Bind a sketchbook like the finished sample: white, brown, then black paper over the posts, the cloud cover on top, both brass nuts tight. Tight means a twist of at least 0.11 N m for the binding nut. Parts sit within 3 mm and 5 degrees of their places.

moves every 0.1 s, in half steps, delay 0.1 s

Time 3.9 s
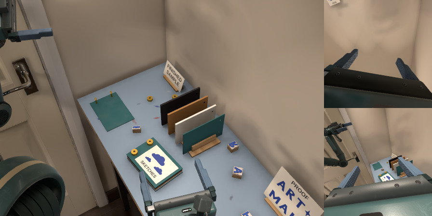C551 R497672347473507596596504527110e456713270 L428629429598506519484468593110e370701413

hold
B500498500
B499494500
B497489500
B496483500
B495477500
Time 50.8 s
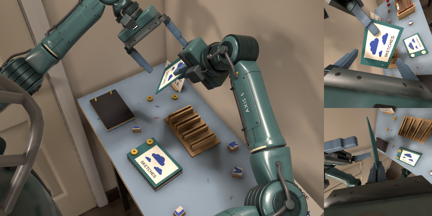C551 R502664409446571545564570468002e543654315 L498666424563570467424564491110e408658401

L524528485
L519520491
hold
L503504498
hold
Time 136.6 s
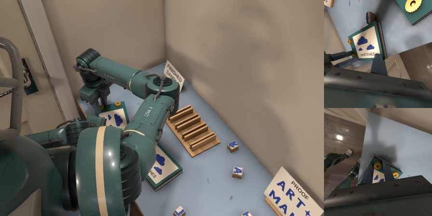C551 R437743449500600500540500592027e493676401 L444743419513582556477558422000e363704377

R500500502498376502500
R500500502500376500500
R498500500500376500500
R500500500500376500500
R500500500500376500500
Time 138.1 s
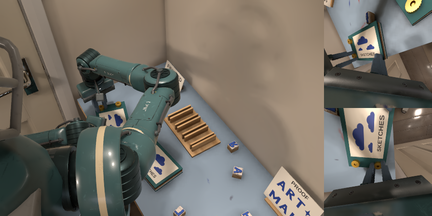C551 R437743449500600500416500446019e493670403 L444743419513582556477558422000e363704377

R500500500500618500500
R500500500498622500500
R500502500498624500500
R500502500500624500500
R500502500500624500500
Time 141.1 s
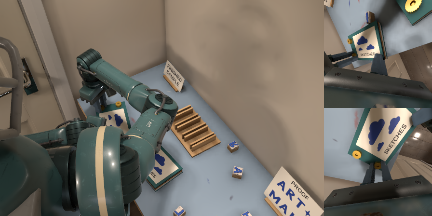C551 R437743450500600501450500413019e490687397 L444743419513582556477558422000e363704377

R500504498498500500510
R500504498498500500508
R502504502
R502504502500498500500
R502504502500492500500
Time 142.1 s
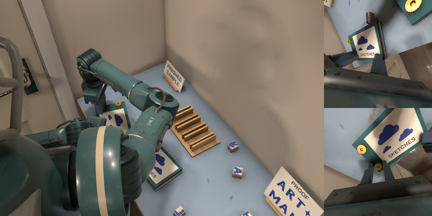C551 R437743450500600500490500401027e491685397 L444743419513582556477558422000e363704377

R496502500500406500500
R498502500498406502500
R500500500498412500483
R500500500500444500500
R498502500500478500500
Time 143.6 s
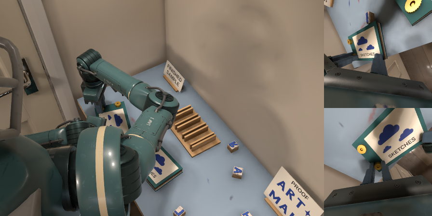C551 R437743449500600500474500403019e491686397 L444743419513582556477558421000e363704377

hold
hold
R500502502500502500515
hold
hold
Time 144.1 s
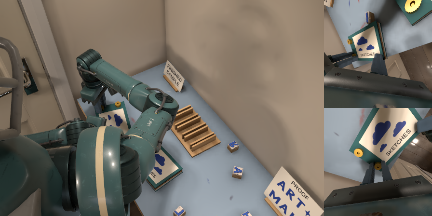C551 R436743449500600500462500407024e491686397 L444743419513582556477558422000e363704377

hold
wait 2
R502500500 L498504500
R502490500 L498492500
R500474500500498500505 L498478498500500502515
R504452494510494503500 L497456484
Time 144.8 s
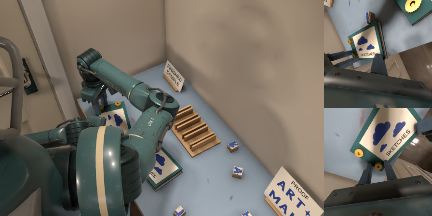C551 R437742449500600500462500407035e491686397 L444742419513582556477557421000e363704377

R509438485524490506508 L498442466500500500535
R515434479535486508500 L497438450
R516438475539484507503 L494442442500500500529
R513450479533486508500 L495452450
R509466483524490506500 L495466462
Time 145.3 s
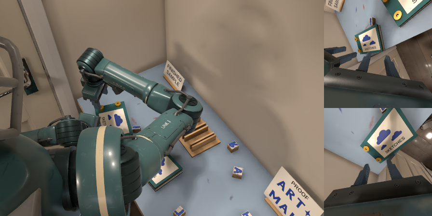C551 R440726445493596525472523407050e506684393 L443727408513582556477558422043e363703378

R503482492 L499482480
hold
R498500500500500500500
hold
hold
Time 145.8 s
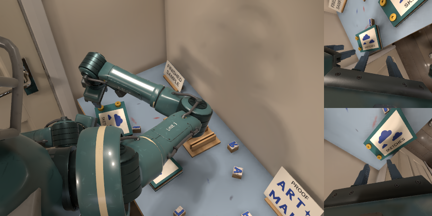C551 R440723443490594533474529408050e511683390 L442724404513582556477557422050e364703378

hold
hold
hold
hold
hold
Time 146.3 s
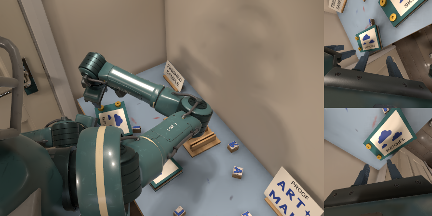C551 R440723443490594533474529408050e511683390 L442724404513582556477557422050e364703378

done
